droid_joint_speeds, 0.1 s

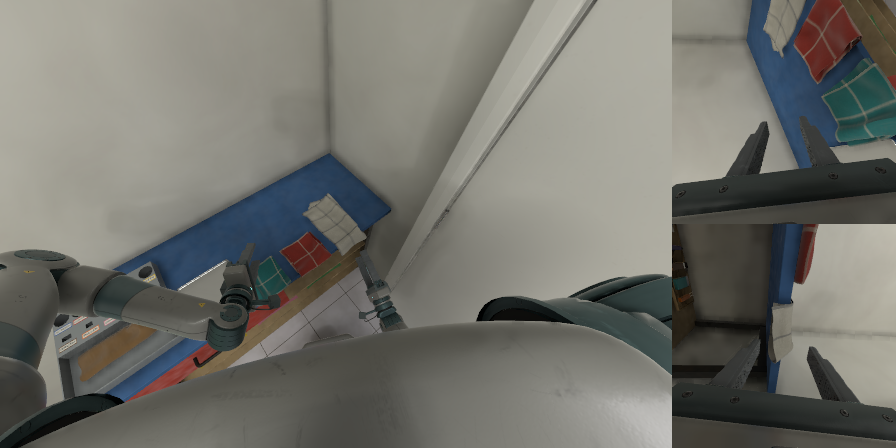R joints -13 2 -6 57 -4 56 97, 466 -188 764, 97 17 16, -15 -8 99, 78. L joints 57 37 -127 134 -24 -99 -157, 460 167 955, 85 -6 -53, -53 4 -85, 51. Torso joints 897. Base. Head -12 58. Camera 121 -14 1608, 52 -11 -85, -21 -98 0

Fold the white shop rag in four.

[0.10, -0.05, 0.02, -0.01, 0.01, -0.10, -0.03, 0.39, 0.00, 0.00, 0.00, 0.00, 0.00, 0.00, 0.00, 0.60, 0.000, 0.000, 0.000, 0.00, 0.00, 0.00]
